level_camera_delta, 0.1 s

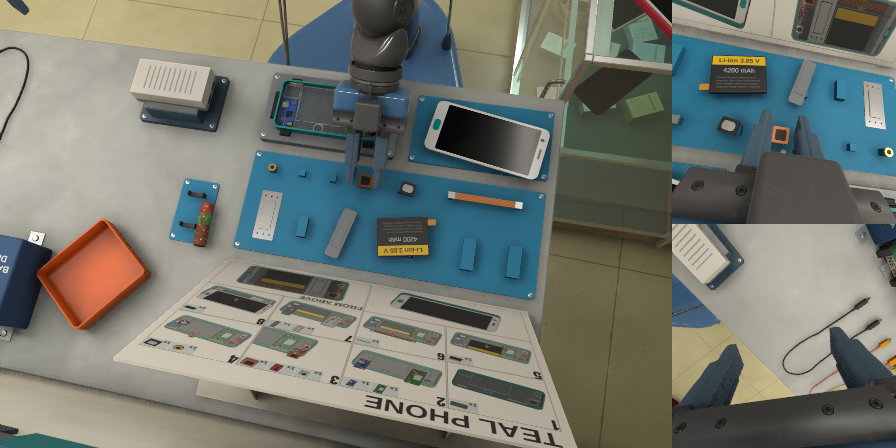R -499 573 421, 1 100 -10, -63 -7 -78, 94. L -29 734 269, -14 68 -72, -98 0 19, 26. Base. Camera 1620, -9 96 26, 100 9 0

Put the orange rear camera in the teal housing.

R500500500 L500503500500500501500 B500500500
